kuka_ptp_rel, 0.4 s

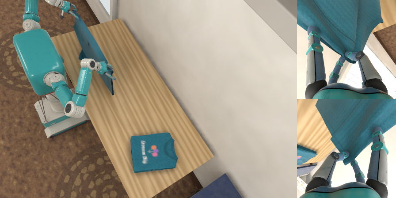R joints 94 109 -47 127 101 -82 47, 394 -374 419, 68 1 -73, 73 0 68, 0, tips 0 -1 121, 79 0 121, 0 13 123, -75 0 122. L joints 121 85 -65 133 -83 90 -104, 387 244 418, 69 0 -73, -73 0 -69, 1, tips 0 5 122, 84 0 118, 0 -10 123, -75 0 121. Torso joints 365. Base. Camera 9 -1159 1691, 36 32 -88, 85 -50 16

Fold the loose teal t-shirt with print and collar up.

R: PTP_REL {A1 -3.95, A2 -5.61, A3 -3.13, A4 -3.19, A5 -6.30, A6 2.52, A7 0.67}
L: PTP_REL {A1 -4.09, A2 -2.52, A3 -4.99, A4 -3.18, A5 -6.14, A6 -4.65, A7 -1.79}
L: GRIP(0.0)
